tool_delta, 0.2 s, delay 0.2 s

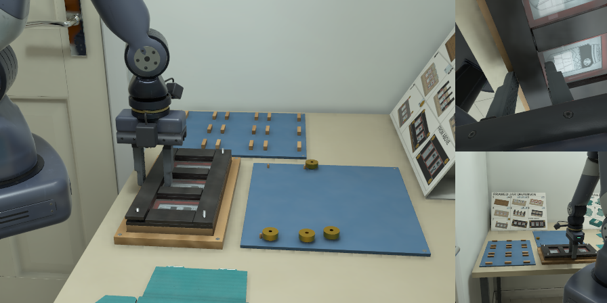R -135 447 915, -1 100 0, 99 1 -11, 36. Base. Camera 480, -1 40 92, 100 2 0

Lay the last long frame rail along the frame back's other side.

R500499495500500500508 B500500500
